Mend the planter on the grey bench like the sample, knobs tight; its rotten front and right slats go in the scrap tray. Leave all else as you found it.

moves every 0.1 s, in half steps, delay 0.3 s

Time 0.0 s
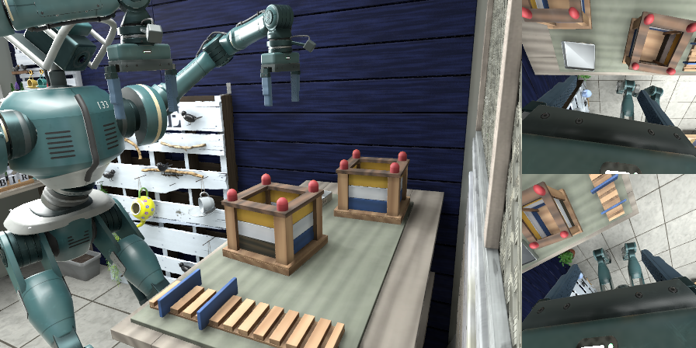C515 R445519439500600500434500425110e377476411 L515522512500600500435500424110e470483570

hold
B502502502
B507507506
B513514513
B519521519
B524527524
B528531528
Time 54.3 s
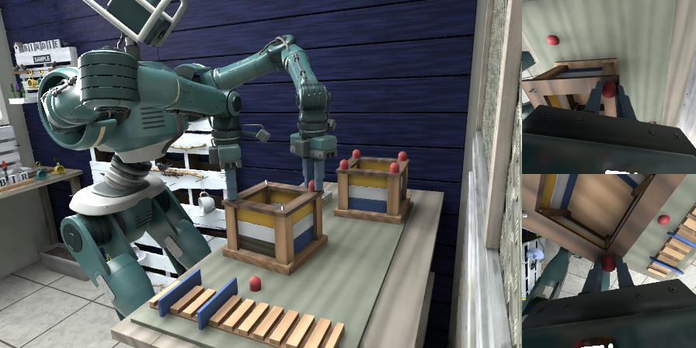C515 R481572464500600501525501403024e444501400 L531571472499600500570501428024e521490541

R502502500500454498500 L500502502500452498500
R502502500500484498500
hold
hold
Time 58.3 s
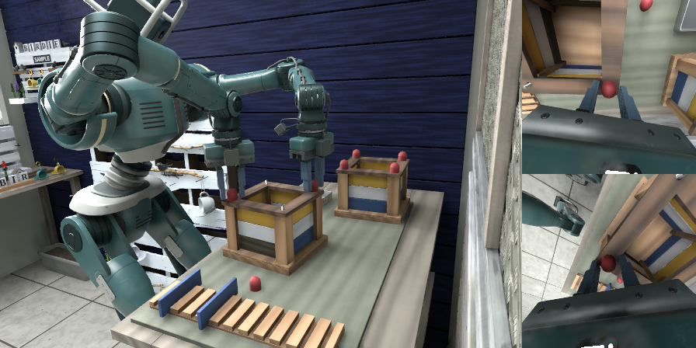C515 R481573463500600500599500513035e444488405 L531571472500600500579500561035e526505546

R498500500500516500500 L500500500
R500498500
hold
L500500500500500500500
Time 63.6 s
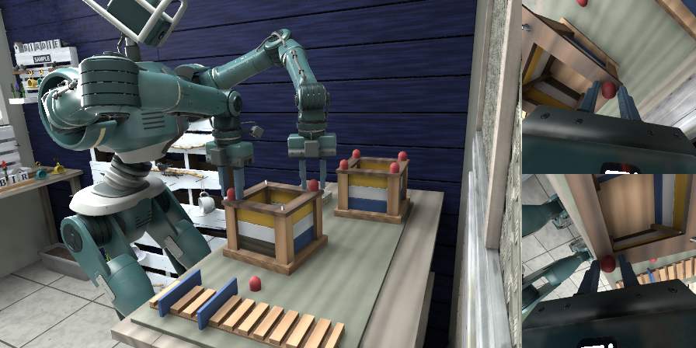C515 R481572463500600500578501438034e444503400 L530571472500600500599500485034e519486540

R500500500500612500500 L500500500500612500500e508518506
R498500500500612500500 L500500500500612500500
R498500500500612500500e500490502 L500500500500612500500e506516504
R500500500500612498500 L500500500502612500500
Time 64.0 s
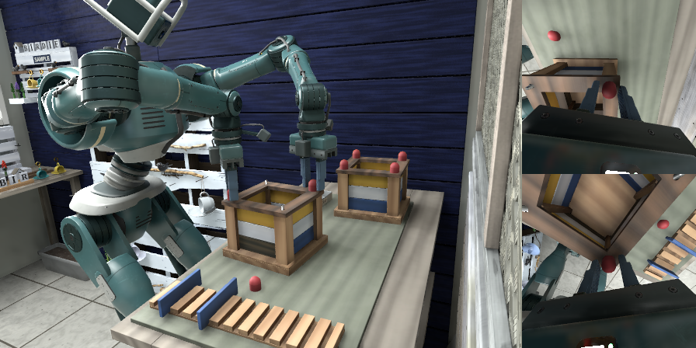C515 R481572463500600500511500401034e444501400 L530571472499600500559500419034e521491541

R502500500500612498500 L500500500502612500500
R500500500502612500500e500490502 L500500500502612502500e504514504
R500500500502614500500 L502500500500612502500
R500500500500612500500 L500500500500612502500
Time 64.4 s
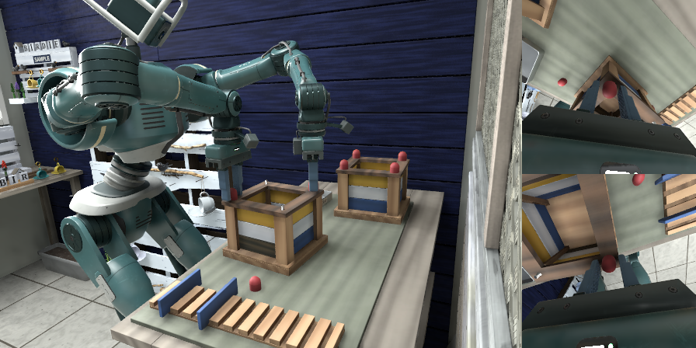C515 R481572463500600500442500418034e444499401 L531571472500600500490500400034e523494543

R500500500500612500500 L500502500500614500500e504512502
R500500500500612500500 L500500500502612500500
R500500500500612500500e500486504 L500500500502612500500
R500500500500612500500 L500500500500612500500
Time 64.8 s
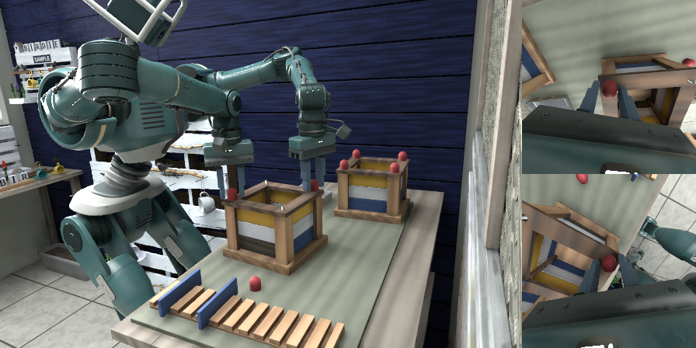C515 R481572463500600500400500498034e444497401 L531571472500600500414500449034e524498544

R500500500500612498500 L500500500500612500500e502506504
R500500500500612498500 L500500500502612500500
R500500500500612500500 L498500498502612500500
R500500500502614500500e500486506 L500500500500612502500e502512504
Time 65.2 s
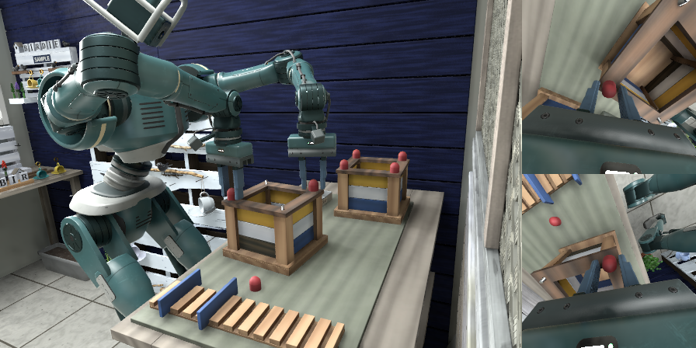C515 R481572463500600500424500565034e444495402 L531571472500600500402500519034e525500545

R500500500500614500500 L500500500500612502500
R500500500500612500500 L500500500500612500500e502508502
R500500500500612500500 L500502500500612500500
R500500500500612500500 L500500498500614500500
